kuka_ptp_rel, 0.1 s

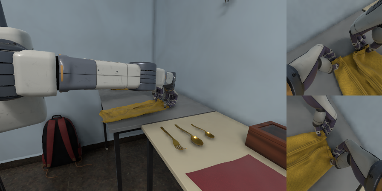R joints 82 4 -97 34 95 -44 7, 758 -15 797, -10 9 -99, 91 41 -5, 8, tips 15 34 124, 21 57 126, 4 58 126, -13 55 121, -28 58 110. L joints 67 2 -30 30 40 -58 -1, 789 96 798, -7 -18 -98, -97 24 3, 10, tips 16 -34 124, 21 -60 125, 4 -57 125, -12 -55 122, -28 -59 109. Torso joints 602. Camera 119 -618 1142, 57 76 -31, 80 -60 0

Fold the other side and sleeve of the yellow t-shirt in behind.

R: PTP_REL {A1 0.14, A2 0.52, A3 -0.23, A4 1.05, A5 -0.32, A6 0.12, A7 0.73}
R: GRIP(0.0)
R: SET_thumb({thumb_x 0.0, thumb_y 1.1, thumb_z 0.0})
R: SET_index({index_x 0.0, index_y -1.8, index_z -0.4})
R: SET_middle({middle_x 0.0, middle_y -1.9, middle_z -0.4})
R: SET_ring({ring_x 0.0, ring_y -1.4, ring_z -0.2})
R: SET_little({little_x -0.5, little_y -1.9, little_z 0.0})
L: PTP_REL {A1 -0.64, A2 0.47, A3 -0.07, A4 1.63, A5 -0.17, A6 -0.64, A7 0.61}
L: GRIP(3.0)
L: SET_thumb({thumb_x -0.4, thumb_y -1.2, thumb_z 0.0})
L: SET_index({index_x 0.0, index_y 1.2, index_z 0.0})
L: SET_middle({middle_x 0.0, middle_y 1.5, middle_z 0.1})
L: SET_ring({ring_x 0.0, ring_y 1.9, ring_z -0.5})
L: SET_little({little_x -0.4, little_y 1.7, little_z 0.0})
